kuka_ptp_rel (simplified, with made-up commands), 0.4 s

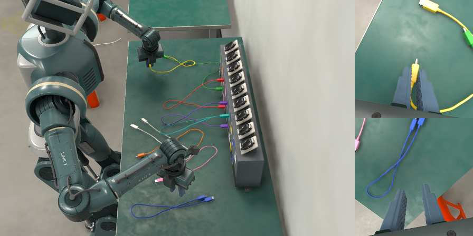R joints 38 71 -35 110 79 -95 -25, 405 -371 177, 4 6 -100, 83 -56 0, 24. L joints 13 71 -39 120 50 -96 146, 303 409 54, -9 34 -94, 97 24 0, 9. Torso joints 446. Base. Camera 408 -1256 1427, 0 69 -72, 100 -3 -2

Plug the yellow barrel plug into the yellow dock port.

L: PTP_REL {A1 1.59, A2 -3.42, A3 -3.42, A4 6.99, A5 -4.99, A6 -1.43, A7 -8.62}
L: GRIP(0.0)
